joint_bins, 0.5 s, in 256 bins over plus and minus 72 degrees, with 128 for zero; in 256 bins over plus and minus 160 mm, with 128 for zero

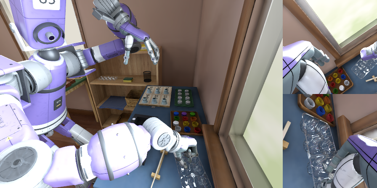R joints 99 31 -74 75 63 -47 -21, 675 -101 43, 29 -18 -94, 52 85 0, 7, tips 15 31 124, 16 61 125, 7 44 64, -10 42 56. L joints 132 26 -58 111 72 -115 74, 483 46 380, 0 0 -100, -100 0 0, 96, tips 15 12 123, 21 -106 124, 4 -106 125, -13 -107 122. Torso joints 336. Base. Camera 620 -419 492, -26 85 -46, 96 25 -8

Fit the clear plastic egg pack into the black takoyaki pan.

138 137 129 163 118 107 161 0 128 128 128 128 128 128 128 128 127 128 129 128 128 128 128 128 128 128 128 255 128 128 128 128 128 128 128 128 128 128 128 128 128 128 128 128
